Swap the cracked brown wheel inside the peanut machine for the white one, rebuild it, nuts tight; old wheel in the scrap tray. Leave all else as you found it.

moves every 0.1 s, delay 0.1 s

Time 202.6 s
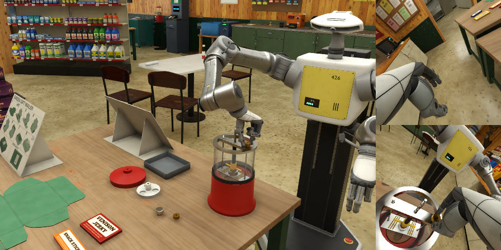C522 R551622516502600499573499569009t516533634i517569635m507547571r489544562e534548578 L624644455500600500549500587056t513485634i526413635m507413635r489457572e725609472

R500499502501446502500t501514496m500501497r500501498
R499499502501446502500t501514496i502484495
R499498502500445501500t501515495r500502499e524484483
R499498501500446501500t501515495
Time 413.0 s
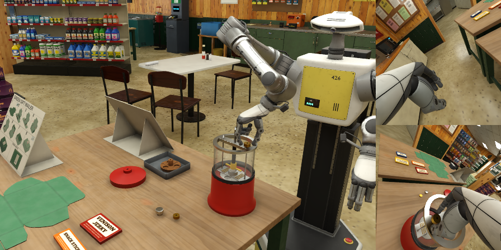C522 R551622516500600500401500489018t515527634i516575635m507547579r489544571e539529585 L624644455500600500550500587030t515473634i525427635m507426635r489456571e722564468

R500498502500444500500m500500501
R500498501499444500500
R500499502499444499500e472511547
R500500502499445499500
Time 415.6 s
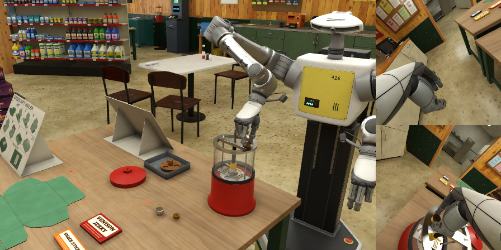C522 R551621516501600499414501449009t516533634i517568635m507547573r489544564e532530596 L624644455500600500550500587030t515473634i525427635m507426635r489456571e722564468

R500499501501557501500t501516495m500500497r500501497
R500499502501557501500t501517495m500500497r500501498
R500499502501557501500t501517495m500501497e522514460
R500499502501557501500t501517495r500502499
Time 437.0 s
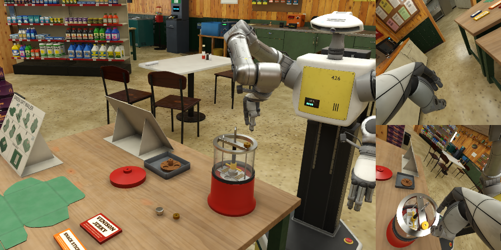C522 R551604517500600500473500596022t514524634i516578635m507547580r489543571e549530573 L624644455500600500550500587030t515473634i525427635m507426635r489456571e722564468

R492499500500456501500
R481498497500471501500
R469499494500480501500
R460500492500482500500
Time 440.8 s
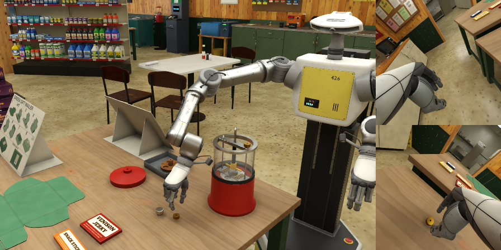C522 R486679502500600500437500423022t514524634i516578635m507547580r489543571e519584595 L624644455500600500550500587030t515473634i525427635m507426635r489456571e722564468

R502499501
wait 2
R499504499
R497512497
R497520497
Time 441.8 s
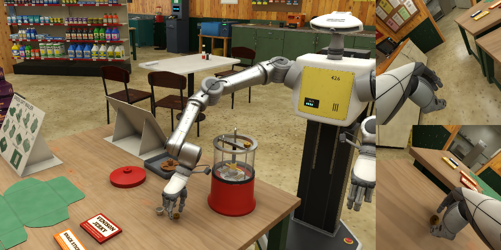C522 R484689500500600500437500423022t514524634i516578635m507547580r489543571e522594592 L624644455500600500550500587030t515473634i525427635m507426635r489456571e722564468

hold
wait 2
Rt500502500i500498500
Rt501505500i500495500
hold
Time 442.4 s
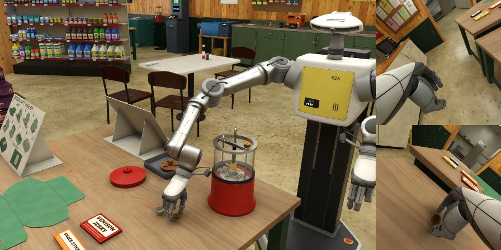C522 R484690500500600500437500423021t514525634i516577635m507547580r489543571e522595591 L624644455500600500550500587030t515473634i525427635m507426635r489456571e722564468

Rt501504500i500495500
Rt501504500i500495500
Ri500495500
Rt500504500i500495500
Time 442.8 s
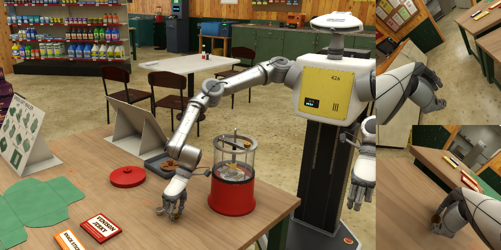C522 R484690500500600500437500423012t515531634i516571636m507547580r489543571e522595591 L624644455500600500550500587030t515473634i525427635m507426635r489456571e722564468

Rt500500499i500498500
Rt500507498i501492498m500500499r500500499
Rt501513496i502486495m500500496r500500497
R502497501t501517495i502484494
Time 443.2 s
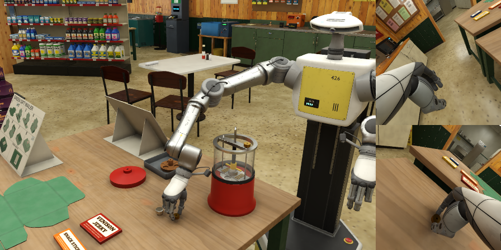C522 R484690500500600500437500423011t515531634i517569636m507547579r489543570e522595591 L624644455500600500550500587030t515473634i525427635m507426635r489456571e722564468

R502489501t501517495i502485495m500500497r500500497
R501478501t501517495m500500497r500500497
R502464502499501500500t501517495m500500497r500500497
R504453504500502500500t501517495m500500497r500501497e494462505
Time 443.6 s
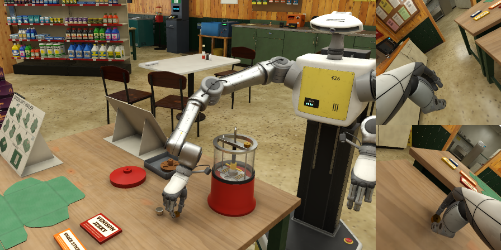C522 R485685500500600500437500423010t516532634i517567635m507548575r489544566e520588593 L624644455500600500550500587030t515473634i525427635m507426635r489456571e722564468

R508446507500504500500t501517495m500500497r500501497
R511443508500506500500t501517495m500500497r500501497
R512442510501507499500t501517495m500500497r500501497
R511442510501508499500t501517495m500500497
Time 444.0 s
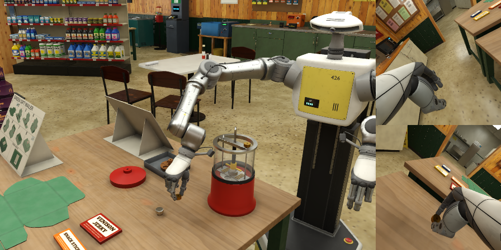C522 R488663502499600499432498427009t516532634i517568635m507548571r489545563e518568597 L624644455500600500550500587030t515473634i525427635m507426635r489456571e722564468

R511443510501508499500t501517495m500501497r500501498
R511443509501507500500t501516495r500501499
R511443509501507500500t501516495r500501499
R511443509501507499500t501516495e507466509
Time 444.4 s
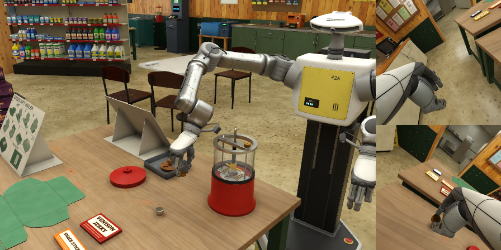C522 R492640506499600499424499435010t516532634i516568635m507549568r489546560e519552603 L624644455500600500550500587030t515473634i525427635m507426635r489456571e722564468

R511442510501508499500t501516495
R512443510501508500500t501516495
R515444512501508500500t501516495
R520448516501508499500t501516495
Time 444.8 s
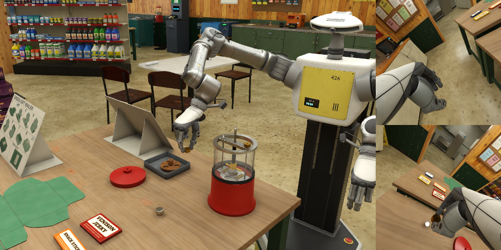C522 R496621509499600499418499442010t516532633i516568635m507549568r489546560e522541607 L624644455500600500550500587030t515473634i525427635m507426635r489456571e722564468

R528458523501508499500t501516495
R536471530501508500500t501516495
R542485534501508500500t501516495e509477517
R544494536501508499500t501516495i503485495e508480515
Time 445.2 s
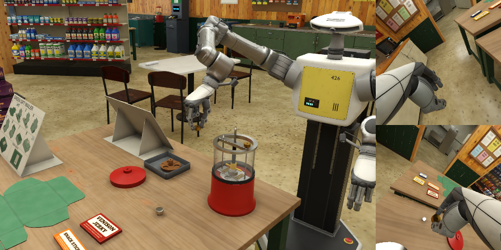C522 R508603519499600499412499453010t516532633i516568635m507549568r489546560e526527618 L624644455500600500550500587030t515473634i525427635m507426635r489456571e722564468

R545498537501508499500t501516495e507484513
R543500535501507499500t501516495e507487511
R536500530501506499500t501516496
R527501523502504499500t501516496
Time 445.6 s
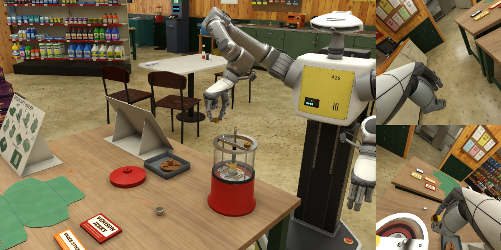C522 R526602533499600498407499462010t516532633i518568635m507549568r489546560e529521624 L624644455500600500550500587030t515473634i525427635m507426635r489456571e722564468

R515509513502502500500t501516496
R506519505t501516495
R501528501t501516495
R500530501t501516495
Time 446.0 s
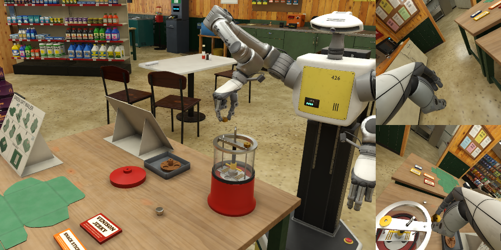C522 R531608537499600499406499465010t516532634i518568635m507549568r489546560e529522621 L624644455500600500550500587030t515473634i525427635m507426635r489456571e721564468

R501524502t501516495
R501515502t501516495
R501507501t501516495
Rt501516495
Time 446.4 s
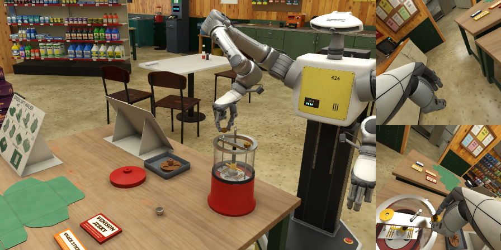C522 R531617537500600500406500465010t516532634i518568635m507549568r489546560e527525618 L624644455500600500550500587030t515473634i525427635m507426635r489456571e722564468

Rt501516495
Rt501516495
Rt501516495
Rt501516495
Rt502516495
Rt502516495
Rt502516495
hold
R500499502
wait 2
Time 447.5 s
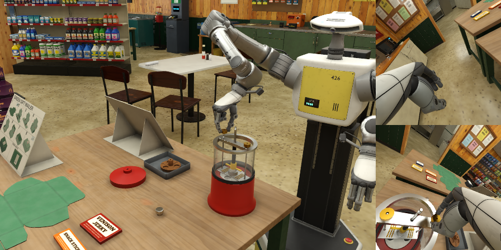C522 R531617537500600500406500465010t516532634i518568635m507549568r489546560e527525619 L624644455500600500550500587030t515473634i525427635m507426635r489456571e722564468

R500500501
R500501501
R499502502
R499503503
R500504503
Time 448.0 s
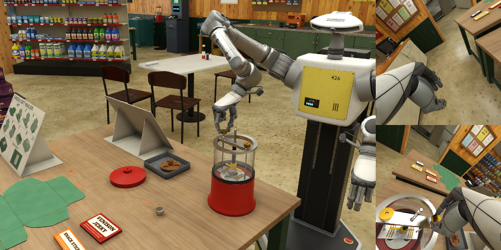C522 R531618538500600500406500465010t516532634i518568635m507549568r489546560e527526619 L624644455500600500550500587030t515473634i525427635m507426635r489456571e722564468

R500504502
R500504501e501500494
R500504501
R501504501500500500500
